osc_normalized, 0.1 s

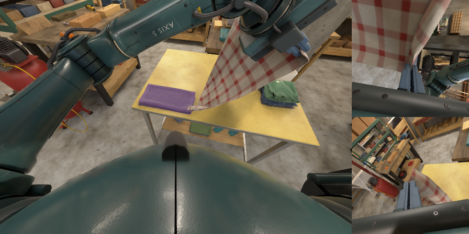R 605 -234 1338, 78 50 -38, 36 -85 -39, 2. L 367 -261 1206, 14 -87 -47, -18 -49 85, 3. Base. Head 0 54. Camera 102 0 1325, 58 0 -81, 0 -100 0

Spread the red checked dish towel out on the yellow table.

[-0.045, -0.026, 0.001, 0.000, -0.001, -0.009, 1.00, -0.046, -0.021, 0.000, 0.001, 0.000, -0.005, 0.92, 0.038, 0.016, 0.005, 0.000, 0.000]
